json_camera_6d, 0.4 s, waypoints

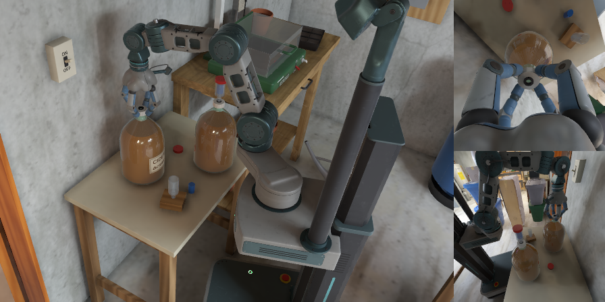R -294 -144 1489, -9 77 63, -36 57 -74, 37, tips 0 -30 157, 28 0 157, 0 26 157, -28 0 157. Base. Camera 1149, 9 -77 -63
{"arm": {"position": [-0.294, -0.144, 1.489], "rotation": [0.928, 0.299, -0.224, -0.361, 0.565, -0.742], "gripper": 0.037, "thumb": [0.000, -0.030, 0.157], "index": [0.028, 0.000, 0.157], "middle": [0.000, 0.026, 0.157], "ring": [-0.028, 0.000, 0.157]}, "base": [0.000, 0.000, 0.000]}

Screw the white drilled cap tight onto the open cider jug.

{"arm": {"position": [-0.295, -0.143, 1.491], "rotation": [0.533, 0.576, -0.620, -0.841, 0.279, -0.463], "gripper": 0.023, "thumb": [0.000, -0.017, 0.152], "index": [0.009, -0.004, 0.148], "middle": [0.000, 0.011, 0.150], "ring": [-0.009, -0.004, 0.149]}, "base": [0.000, 0.000, 0.000]}
